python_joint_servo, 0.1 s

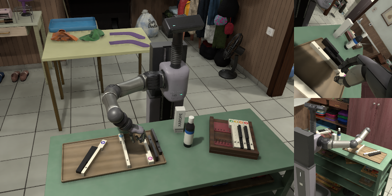R joints 101 67 92 70 -53 -98 -80, 478 -328 92, 1 0 -100, 2 100 0, 20, tips 12 23 105, 20 55 105, 5 56 106, -9 34 55. Torso joints 666. Base. Camera 1377 -507 945, -81 20 -55, 23 97 2
arm.servo_j([1.759, 1.176, 1.611, 1.214, -0.926, -1.713, -1.395])
arm.gripper.move(0.020)
arm.move_thumb(0.012, 0.023, 0.105)
arm.move_index(0.020, 0.055, 0.105)
arm.move_middle(0.005, 0.056, 0.106)
arm.move_ring(-0.009, 0.034, 0.055)
torso.move(0.666)
base.move(0.000, 0.000, 0.000)

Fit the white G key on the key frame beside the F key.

arm.servo_j([1.757, 1.258, 1.584, 1.160, -0.940, -1.790, -1.535])
arm.move_index(0.020, 0.056, 0.106)
arm.move_middle(0.005, 0.055, 0.106)
